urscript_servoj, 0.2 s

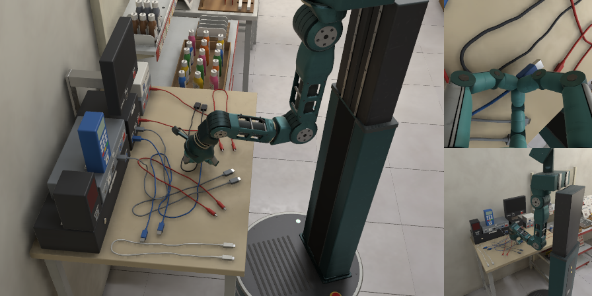R joints 0 -5 116 -17 -82 160, 369 -99 31, -18 -45 -87, -96 -9 25, 1, tips 0 -9 137, 7 4 132, -9 5 137. Torso joints 715. Base. Camera 654 1071 1220, -21 -69 -69, -96 28 1
servoj([0.0057, -0.0808, 2.0282, -0.2935, -1.4287, 2.7962])
rq_move(253)
set_thumb([0.000, -0.009, 0.137])
set_index([0.007, 0.004, 0.132])
set_middle([-0.009, 0.005, 0.137])
set_torso([0.715])
set_base([0.000, 0.000, 0.0000])

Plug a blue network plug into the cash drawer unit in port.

servoj([0.0450, -0.0630, 2.0701, -0.2049, -1.4662, 2.6451])
rq_move(255)
set_thumb([0.000, 0.003, 0.129])
set_index([0.000, 0.000, 0.127])
set_middle([0.006, -0.003, 0.125])
set_base([0.000, 0.000, -0.0001])
